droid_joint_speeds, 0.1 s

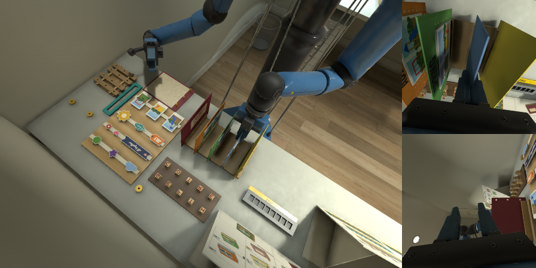R joints 52 6 58 -81 110 -26, 422 -315 192, 58 76 28, 22 19 -96, 36. L joints -25 -12 119 -10 -95 33, 388 114 140, 26 6 -96, -18 98 1, 6. Torso joints 796. Base. Camera 759 201 788, -38 -26 -89, -69 72 8

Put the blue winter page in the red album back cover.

[0.00, 0.00, 0.00, 0.00, 0.00, 0.00, 0.62, 0.00, 0.08, 0.28, -0.01, -0.36, -0.06, 1.00, 0.000, 0.000, 0.000, 0.00]
